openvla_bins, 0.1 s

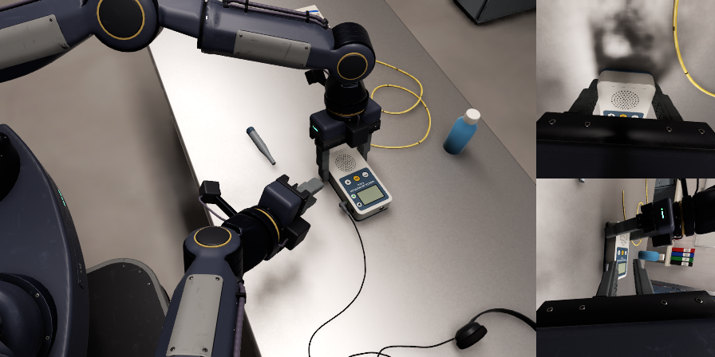R 66 23 685, 58 -35 74, 30 -75 -59, 21. L 135 -25 804, 8 70 71, 90 -36 26, 70. Camera 688, 1 -53 -85

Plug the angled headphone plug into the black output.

128 128 128 128 128 128 49 127 126 125 124 121 125 138
